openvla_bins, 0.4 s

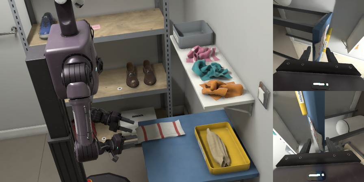R -15 268 1714, 88 -10 47, -20 81 54, 52. L -30 202 1813, 96 28 -10, 18 -83 -53, 52. Base. Camera 1207, -9 -82 -57

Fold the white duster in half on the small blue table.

126 140 138 127 139 110 127 127 142 136 130 137 111 122 128 128 128
